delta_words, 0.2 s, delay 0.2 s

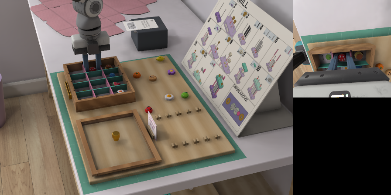R -180 763 1300, -1 100 0, 96 1 29, 26. Base. Camera 795, -1 56 83, 100 1 0

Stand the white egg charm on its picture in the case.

R up 5 B500500500
